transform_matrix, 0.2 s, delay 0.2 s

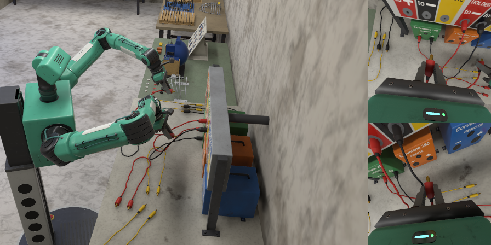R 583 -131 228, 51 -12 -85, -45 -88 -14, 22. L 640 112 336, 45 -19 -87, -39 -92 0, 22. Base. Camera 167 -1456 1287, 28 77 -58, 95 -30 7
right matrix: 0.730 -0.455 0.510 0.583 -0.460 -0.879 -0.124 -0.131 0.505 -0.144 -0.851 0.228; gripper: 0.022
left matrix: 0.804 -0.385 0.453 0.640 -0.336 -0.923 -0.188 0.112 0.490 -0.001 -0.872 0.336; gripper: 0.022
base: 0.000 0.000 0.000

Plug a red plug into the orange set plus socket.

right matrix: 0.737 -0.416 0.532 0.598 -0.457 -0.887 -0.059 -0.152 0.497 -0.200 -0.845 0.188; gripper: 0.000
left matrix: 0.808 -0.377 0.453 0.675 -0.329 -0.926 -0.184 0.126 0.489 0.000 -0.872 0.323; gripper: 0.000
